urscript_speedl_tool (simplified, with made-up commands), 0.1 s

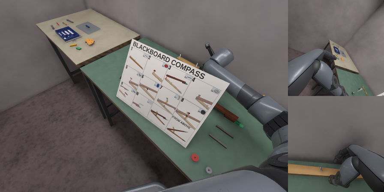R 366 525 647, -33 85 41, 86 10 49, 22, tips 17 20 123, 26 73 125, 6 44 75, -13 40 67. L -427 265 243, 66 29 69, 74 -7 -67, 96, tips 17 13 122, 29 -106 123, 6 -107 125, -18 -107 121. Base. Head -13 51. Camera 567, 0 78 63, 100 0 0

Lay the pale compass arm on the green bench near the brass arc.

right: speedl(in_tool([-0.026, 0.011, 0.067, 0.02, 0.00, -0.04]), a=5)
right: rq_move(255)
right: set_thumb([0.015, 0.133, -0.045])
right: set_index([-0.011, -0.130, -0.050])
right: set_middle([0.000, 0.000, -0.015])
right: set_ring([0.000, 0.000, -0.019])
left: speedl(in_tool([0.000, 0.000, 0.000, 0.00, 0.00, 0.00]), a=5)
left: rq_move(0)
left: set_thumb([0.000, 0.000, 0.000])
left: set_index([0.000, 0.000, 0.000])
left: set_middle([0.000, 0.000, 0.000])
left: set_ring([0.000, 0.000, 0.000])
set_base([0.000, 0.000, 0.00])
set_head([0.00, 0.00])
